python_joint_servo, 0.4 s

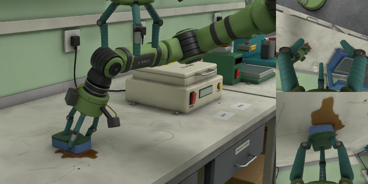R joints 52 45 -60 86 -137 77 -128, 587 -314 28, 36 -17 -92, 28 96 -7, 51. L joints 108 4 -87 72 -74 99 -109, 474 -45 303, 0 0 -100, 0 100 0, 102. Torso joints 727. Camera 588 770 436, -15 -96 -25, -99 15 1
right.servo_j([0.904, 0.788, -1.045, 1.502, -2.382, 1.350, -2.235])
right.gripper.move(0.051)
left.servo_j([1.885, 0.065, -1.520, 1.265, -1.290, 1.729, -1.910])
left.gripper.move(0.102)
torso.move(0.727)

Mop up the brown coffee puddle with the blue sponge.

right.servo_j([0.987, 0.581, -1.089, 1.327, -2.430, 1.378, -2.210])
right.gripper.move(0.050)
left.servo_j([1.885, 0.064, -1.520, 1.263, -1.290, 1.729, -1.911])
